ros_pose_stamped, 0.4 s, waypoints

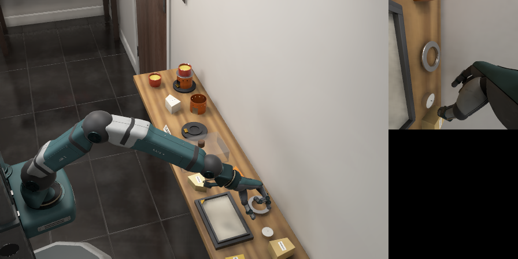R 657 -456 79, 10 -71 -69, 99 14 -1, 35, tips 15 12 125, 15 81 125, 6 43 74. Camera 5 -1106 1212, 38 64 -67, 88 -48 4
pose: {position: {x: 0.6573, y: -0.4561, z: 0.0787}, orientation: {x: 0.602, y: 0.696, z: -0.258, w: 0.293}}
gripper: {position: 0.0347}
thumb: {thumb_x: 0.0153, thumb_y: 0.0125, thumb_z: 0.1247}
index: {index_x: 0.0149, index_y: 0.0809, index_z: 0.1253}
middle: {middle_x: 0.0061, middle_y: 0.0435, middle_z: 0.0742}

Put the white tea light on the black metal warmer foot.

pose: {position: {x: 0.6632, y: -0.4976, z: 0.0220}, orientation: {x: 0.617, y: 0.682, z: -0.263, w: 0.291}}
gripper: {position: 0.0354}
thumb: {thumb_x: 0.0153, thumb_y: 0.0120, thumb_z: 0.1245}
index: {index_x: 0.0146, index_y: 0.0811, index_z: 0.1253}
middle: {middle_x: 0.0061, middle_y: 0.0437, middle_z: 0.0749}
